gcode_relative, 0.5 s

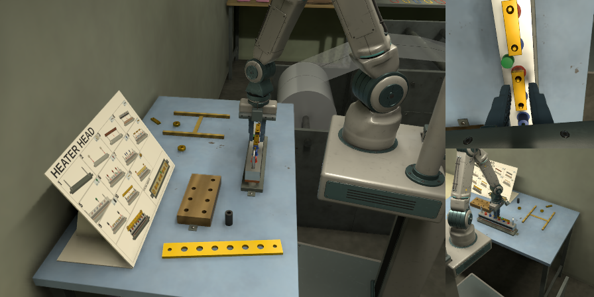R 384 27 99, 0 1 -100, -99 -17 0, 22. Base. Camera 162 1023 702, 27 -80 -54, -95 -32 -1

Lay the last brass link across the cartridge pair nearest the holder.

G91 G1 X2.6 Y-0.2 Z11.3 A-0.2 B-0.2 C0.3 S21.7
